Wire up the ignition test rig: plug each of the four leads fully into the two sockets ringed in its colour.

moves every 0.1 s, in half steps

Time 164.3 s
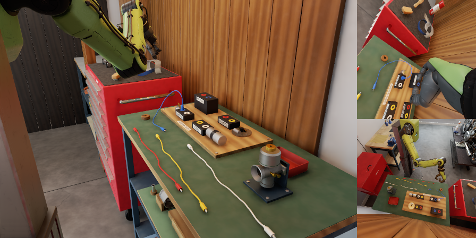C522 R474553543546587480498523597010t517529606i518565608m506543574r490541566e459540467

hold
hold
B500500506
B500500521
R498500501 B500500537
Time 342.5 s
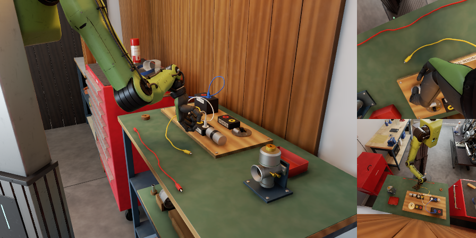C522 R515607487578543456464590524010t518529606i518565607m507543574r490540566e465558438

R473518505480472519500
R471518503480472519500
R472516500480472519500
R472514500480474519500
R473514499481474521500
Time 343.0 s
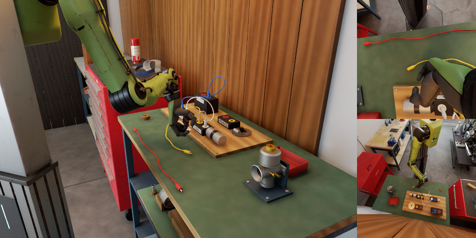C522 R508611488580551467445584497010t518529606i518565607m507543574r490540566e460561442

R472514497481472521500
R475512495481472521500
R474512493481472521500
R476510494483474520500
R478512492483474520500
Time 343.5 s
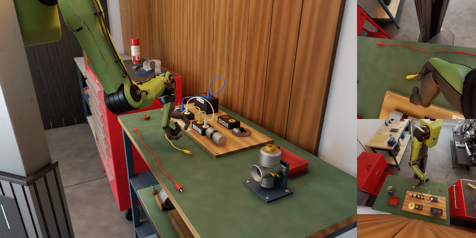C522 R501615487576561477435569469010t518529606i518565607m507543574r490540566e456562443

R481514490481474521500
R484514490482474522500
R488514492482474522500
R491516492482474522500
R495518491482474522500
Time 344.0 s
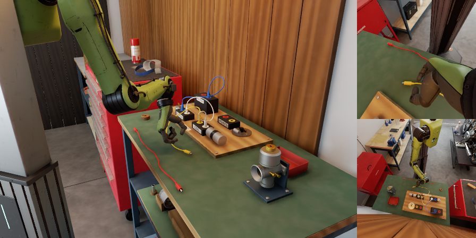C522 R497619485567572484434549443010t518529606i518565607m507543574r490540566e454563445

R499520493482476522500
R502520496485480520500
R504516499490484516500
R503510497494492508500
R502502499497498503500
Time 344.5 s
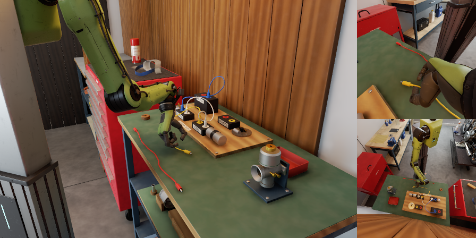C522 R497624484557581485438531428010t518529606i518565607m507543574r490540566e455563449

hold
hold
R500500500
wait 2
R503502497508500494500
R506504495517500486500
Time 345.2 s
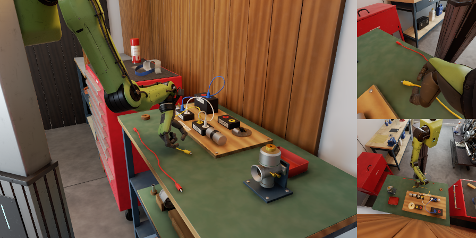C522 R498624484560579488438536430010t518529606i518565607m507543574r490540566e455563448

R509506490523500481500
R513508487525500480500
R517514483525500480500
R520520481522502482500
R518526485515502487500
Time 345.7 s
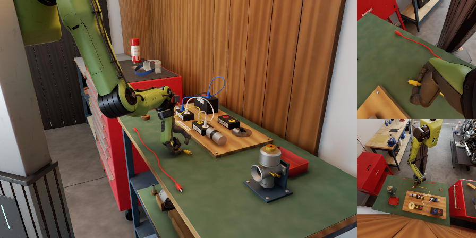C522 R503627480572569502446559440010t518529606i518564607m507543574r490540566e454562435

R514528489t500501500
R509528492t500503499i500500501m500500499r500500499
R512534495498500501500t500507498i500499501m500501498r500500497
R515532496t500511496i500497500m500501498r500500497
R508506504500500500500t501511496i500497500m500501499 B500500500
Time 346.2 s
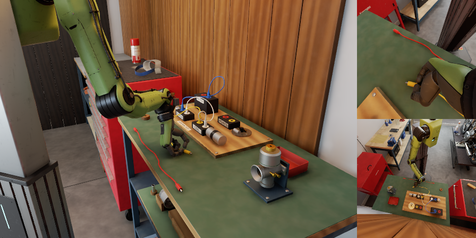C522 R501629480571571503445557439000t518537604i520553602m506540567r490538560e453562435

R508504506500500500500t500505498i499501502
Rt500496502i499507504m500502504r500500502
R515502496t499491504i498510505m500503506r500501505
Ri498511505m500503506
Ri497511505m500503506r500502504
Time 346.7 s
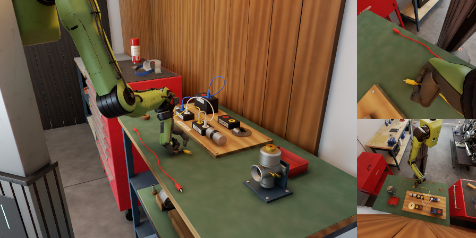C522 R501629482570571503445557439002t518532606i519556604m506542571r490539564e453562436

R505496488502502496500t500497500i497512505m500503505r500502504
R489462481506502492500i497513505m501503505
R478436474508502491500t500499500i497512505
R483448480506500492500i499503501m501500500r500500499
R494478489i501496498m500499499
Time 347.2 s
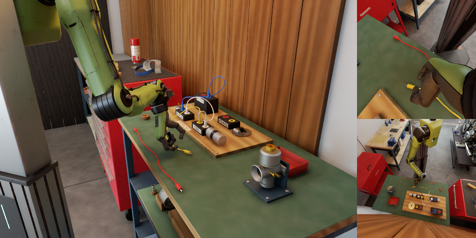C522 R497620478574568506447562442011t518530606i517569610m507544576r490540567e452561428

Ri501494498m499499498
hold
hold
hold
hold
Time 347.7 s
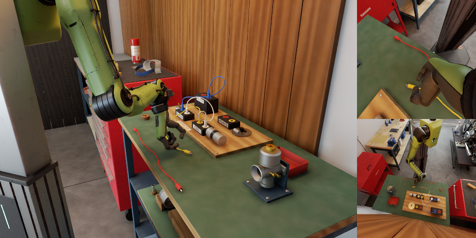C522 R498619478574567505448562442008t518530606i518564608m506543574r490540566e452561427

R500500500
hold
hold
R501500502
R501502502
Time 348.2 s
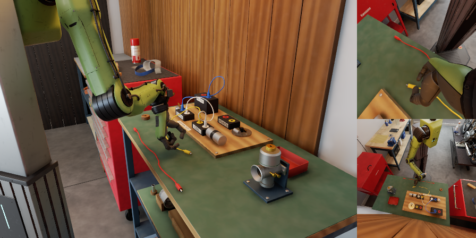C522 R498619479574567505448562442008t518530606i518564608m506543574r490540566e452561427

hold
hold
hold
R506500501491504502500t500499500i500501500
R511500501481508505500
R515500503475512508500
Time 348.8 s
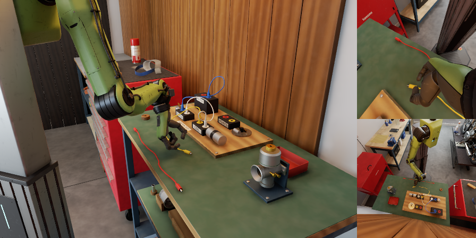C522 R499620478573569499445558440009t518530606i518565608m506543574r490540566e453561431

R518502503472514510500
R525502505473514512500
R533502509475512510500
R540504511479512509500
R543506514482512510500
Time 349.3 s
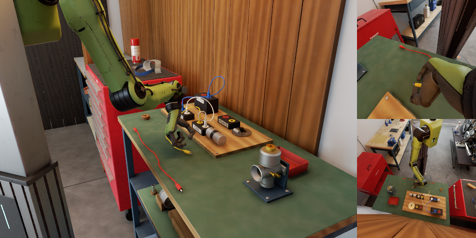C522 R506621479564572475433538436010t517529606i518565608m506543574r490540566e460561448

R537508513482512513500
R529510510481512518500
R513512503478510524500
R496512498479508528500
R482512494482504528500
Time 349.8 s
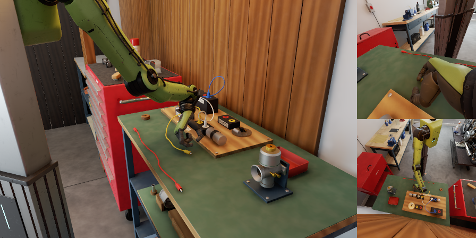C522 R511623480548576456423513438010t517529606i518565608m506543574r490540566e468555468

R476512494486502527500
R475510492489502522500
R476508494491500518500
R479508494493500516500
R479508494496498517500
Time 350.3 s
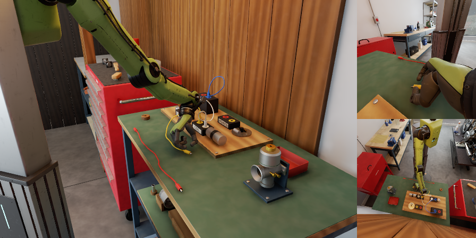C522 R505626478532579448422492439010t517529606i518565608m506543574r490540566e468552477

R487514497502492509500
R495520497510488500500
R497522497515484496500
R499518498515484496500i500499499
R500516500513486497500t500503499i500496498m500500499r500500499
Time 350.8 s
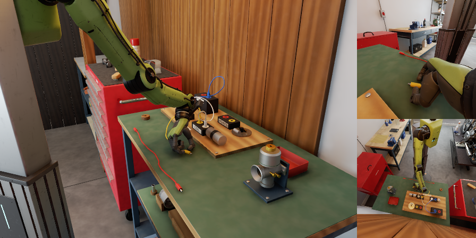C522 R503631478536584458429495430010t517529606i518565608m506543574r490540566e465556471

R500512500512488498500t500501500i500499500m500500501r501500500
R500508500t500503499i500497499m500500499r500500499
R499504498503498497500t500505498i501495498m500500497r500500497
R500504500502500499500t500509496i501492496
Rt501510496i502491496m500500497r500500497
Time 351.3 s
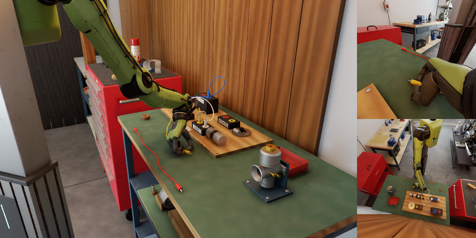C522 R503632478539585465433500426001t518535604i519559605m506543571r490540564e463558466

Rt500509497i501492497m500500497r500500497
Rm500500497
R503502497i501492497m500500497r500500497
Rt501508496i502491496m500500497r500501497
Rt501509496m500500497
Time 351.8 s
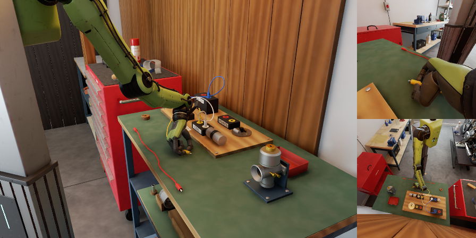C522 R503632478539585465433500426000t518537605i519559606m506543567r490541560e463558466

Ri502490496m500500497r500501497
R502496496497502500500
R500484497496502501500m500501498r500501498
R502478499496506495500t500507496i501492496
R501480502498512486500t500504498i500495498m500502499r500501499
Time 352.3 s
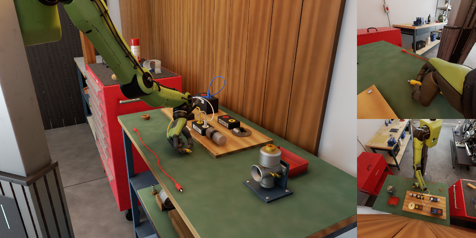C522 R503630478539584463432499427000t518537605i519558607m506544563r490542556e463558466

R507482505502516475500t500503499i500496499
R516478507506518469500
R526472510509518467500
R536468512510518465500t500505498i501495497
R544466513513516466500
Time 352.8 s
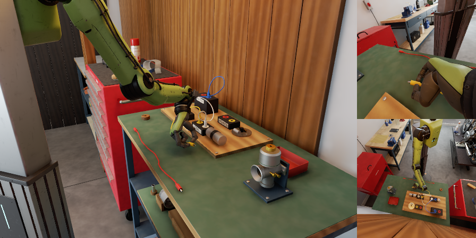C522 R509623480554574460424522439001t518536606i519558608m506545563r490543556e465558462

R549464512513514466500
R550462510516512466500
R552462506517510465500
R554464505519506466500
R552466503520506468500
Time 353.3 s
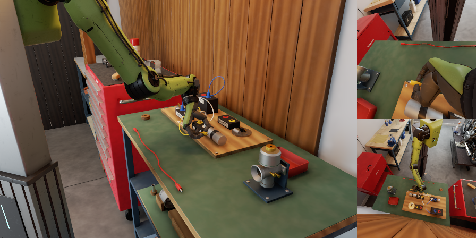C522 R523613483571560463430553452001t517536606i519558607m506545563r490543556e470556457

R552466503520504468500
R552466503522504467500
R551468505524502467500
R549470506526502468500
R550472508525502471500
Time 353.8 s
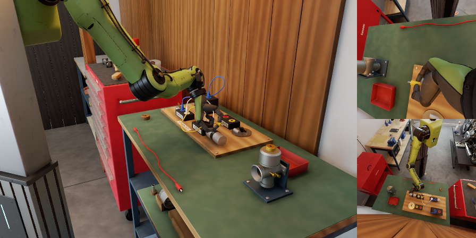C522 R537604484585544471448580468001t517536606i519558607m506545563r490543556e475553448

R550472510527502473500
R550476516530502473500
R549478519531502474500
R548478523532502476500
R545480525533502478500
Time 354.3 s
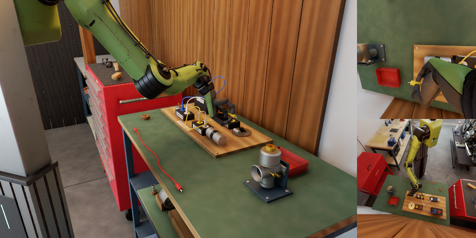C522 R550597488593529478469595492001t517536606i519558607m506545563r490543556e480549443

R543482530533502480500
R540486532536502483500
R537488535537502485500
R531490537538500487500i501495498
R520494530529500491500
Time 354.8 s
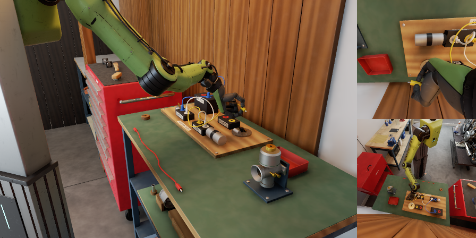C522 R561593497597520484484596524001t517536606i519558607m506545563r490543556e483547442

R508498516515500496500
hold
hold
hold
R499500498500500500500
R500500503503500500500
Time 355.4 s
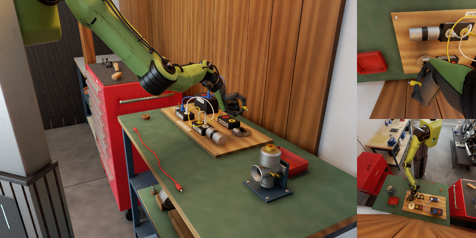C522 R562593499597520485486594530001t517536606i519558608m506545563r490543556e483547441

R504498517516500497500
R508496535530500496500
R507498543539500496500
R501500546540498498500
R494502546540498501500
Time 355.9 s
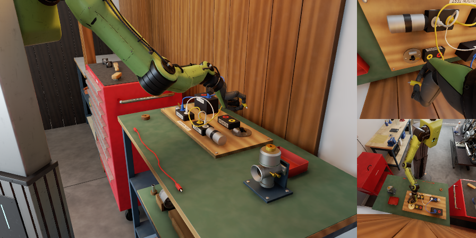C522 R563593508597520491488582556001t517536606i519558608m506545563r490543556e483547442

R489502546539498504500
R486504546539498504500
R485504544539498506500
R483506542539498506500
R484506540539498509500
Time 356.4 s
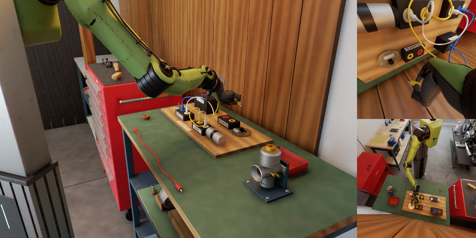C522 R560594520596526500484557581001t517536606i519558608m506545563r490543556e481548442

R483510535537498511500
R484512534539500512500
R484516531537500513500
R488518526537500516500
R493526519535502517500
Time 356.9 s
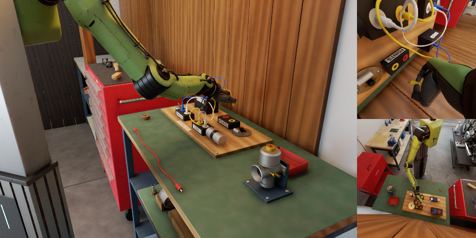C522 R557598529593536510480525595001t517536606i519558608m506545563r490543556e478550444

R496532514534504519500
R499536506529506520500
R503540500525508518500
R503542497517506514500
R502540499509504508500
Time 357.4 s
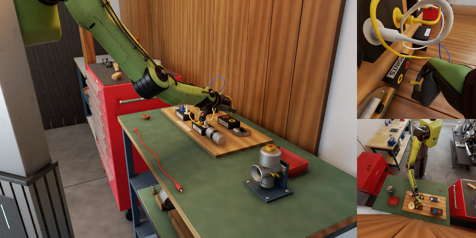C522 R557609530587547515483500599001t517536606i519558608m506545563r490543556e477552449

R500526500
hold
hold
hold
hold
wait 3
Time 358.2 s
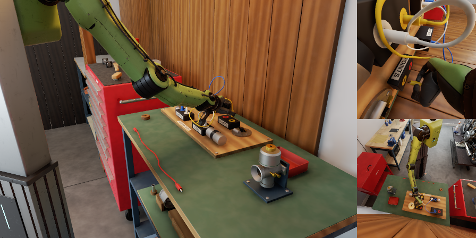C522 R557611530587547514484500599001t517536606i519558608m506545563r490543556e476552452

hold
R499498498
hold
hold
hold
R499502498503502503500
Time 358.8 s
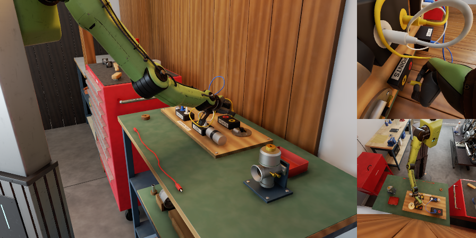C522 R557611529587547515484500599001t517536606i519558608m506545563r490543556e476552451

R499504498506506508500
R500506497507508512500
R500506500506506511500
R500508500505504506500
R498508501
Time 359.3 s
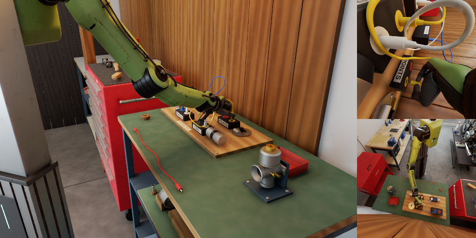C522 R556613529584553513489493599001t517536606i519558608m506545563r490543556e476552452

R500508500
R500506500
R500506500
R500508497
R500508497
